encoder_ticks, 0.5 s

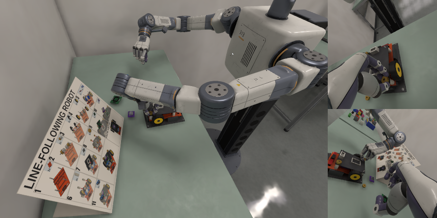R joints 49 59 -42 103 107 -59 -41, 538 -201 188, 12 31 -94, 35 87 34, 27, tips 17 18 106, 16 76 107, 6 44 74, -10 40 66, -22 39 59. L joints 83 10 -95 51 122 -99 -119, 555 48 86, 0 -2 -100, 94 34 0, 10, tips 15 -32 124, 24 -57 125, 6 -57 125, -10 -43 56, -22 -42 50. Torso joints 721. Base. Camera 646 549 657, -20 -65 -73, -97 25 4
2603,2721,1573,3217,3269,1378,1581,27,17,18,106,16,76,107,6,44,74,-10,40,66,-22,39,59,2997,2164,966,2625,3432,922,691,10,15,-32,124,24,-57,125,6,-57,125,-10,-43,56,-22,-42,50,721,0,0,2048

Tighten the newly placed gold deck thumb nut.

2603,2721,1573,3216,3270,1378,1580,27,17,18,106,16,76,107,6,44,74,-10,40,65,-21,39,59,2999,2135,960,2591,3414,884,642,0,13,-44,120,22,-50,122,6,-51,122,-10,-43,56,-22,-42,50,721,0,0,2048
